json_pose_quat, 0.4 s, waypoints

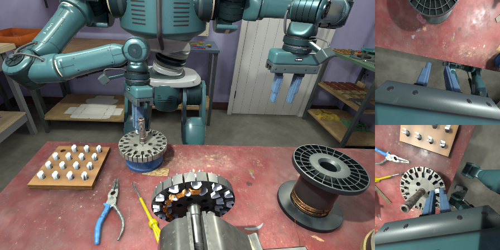R 317 -53 96, 17 -4 -99, -85 -52 -12, 11. L 332 340 206, -1 1 -100, 0 -100 -1, 33. Base. Camera 844 77 432, -85 3 -53, 0 100 4
{"right": {"position": [0.317, -0.053, 0.096], "rotation": [0.023, -0.867, 0.491, -0.083], "gripper": 0.011}, "left": {"position": [0.332, 0.340, 0.206], "rotation": [0.005, -1.000, 0.001, 0.005], "gripper": 0.033}, "base": [0.000, 0.000, 0.000]}

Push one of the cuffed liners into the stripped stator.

{"right": {"position": [0.321, -0.055, 0.094], "rotation": [0.004, -0.870, 0.493, -0.015], "gripper": 0.007}, "left": {"position": [0.332, 0.341, 0.206]}}
